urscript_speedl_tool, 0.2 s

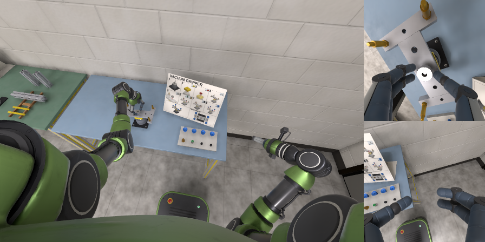R 397 637 276, 23 80 56, 93 -1 -37, 44, tips 0 -31 129, 12 30 131, -12 30 131. L -309 833 592, -9 99 -12, 64 15 75, 35, tips 0 26 146, 12 -25 146, -12 -26 146. Base. Camera 969, 0 85 52, 100 0 0

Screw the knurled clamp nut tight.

speedl(in_tool([0.000, 0.000, 0.000, 0.00, 0.00, 0.00]), a=5) # right
rq_move(167) # right
set_thumb([0.000, 0.000, 0.000]) # right
set_index([0.000, 0.000, 0.000]) # right
set_middle([0.000, 0.000, 0.000]) # right
speedl(in_tool([0.004, 0.001, 0.006, -0.02, -0.21, -1.68]), a=5) # left
rq_move(186) # left
set_thumb([0.000, 0.000, 0.000]) # left
set_index([0.000, 0.000, 0.000]) # left
set_middle([0.000, 0.000, 0.000]) # left
set_base([0.000, 0.000, 0.00])
